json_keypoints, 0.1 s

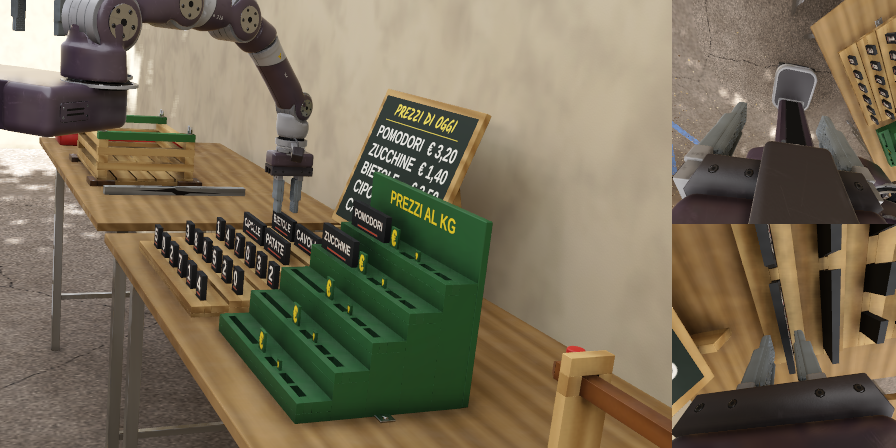R 566 -332 114, 0 0 -100, -70 71 0, 28. L 319 147 454, 0 0 -100, 0 -100 0, 94. Base. Camera -1290 -1151 545, 91 34 -22, 37 -92 9
{"right": {"points": [566.2, -331.8, 234.4, 582.4, -348.9, 114.3, 548.9, -314.8, 114.5]}, "left": {"points": [318.8, 146.6, 574.0, 318.6, 89.7, 454.0, 318.6, 203.7, 454.0]}, "base": [0.0, 0.0, 0.000]}

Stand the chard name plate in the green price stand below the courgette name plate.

{"right": {"points": [565.8, -331.6, 211.1, 583.4, -348.6, 91.2, 549.9, -314.5, 91.0]}, "left": {"points": [318.2, 146.4, 574.1, 318.1, 89.4, 454.1, 318.1, 203.4, 454.1]}}
